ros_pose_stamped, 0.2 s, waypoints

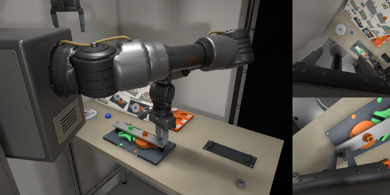R 335 -380 71, 0 0 -100, 71 71 0, 27. L 539 50 470, 0 0 -100, 0 -100 0, 110. Base. Camera -363 -446 586, 89 16 -42, 17 -99 -2
right_pose: {position: {x: 0.3353, y: -0.3796, z: 0.0706}, orientation: {x: 0.383, y: 0.924, z: 0.000, w: 0.001}}
right_gripper: {position: 0.0271}
left_pose: {position: {x: 0.5386, y: 0.0499, z: 0.4702}, orientation: {x: -1.000, y: 0.000, z: 0.000, w: 0.000}}
left_gripper: {position: 0.1100}
base: {forward: 0.0000, left: 0.0000, turn_left: 0.000}

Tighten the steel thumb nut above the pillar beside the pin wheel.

right_pose: {position: {x: 0.3357, y: -0.3788, z: 0.0714}, orientation: {x: 0.595, y: 0.804, z: 0.000, w: 0.001}}
right_gripper: {position: 0.0000}
left_pose: {position: {x: 0.5387, y: 0.0505, z: 0.4702}, orientation: {x: -1.000, y: 0.000, z: 0.000, w: 0.000}}
